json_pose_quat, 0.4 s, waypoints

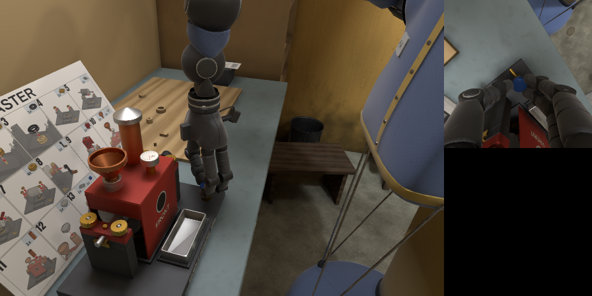R 537 162 862, -2 2 -100, -68 73 3, 17, tips 0 -20 176, 15 20 178, -15 19 178. Camera 420 673 1293, 13 -83 -55, -98 -18 3
{"arm": {"position": [0.537, 0.162, 0.862], "rotation": [0.003, 0.366, -0.931, -0.014], "gripper": 0.017, "thumb": [0.000, -0.020, 0.176], "index": [0.015, 0.020, 0.178], "middle": [-0.015, 0.019, 0.178]}}

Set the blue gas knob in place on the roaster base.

{"arm": {"position": [0.537, 0.162, 0.854], "gripper": 0.002, "thumb": [0.000, 0.003, 0.165], "index": [0.015, 0.001, 0.171], "middle": [-0.015, 0.001, 0.171]}}
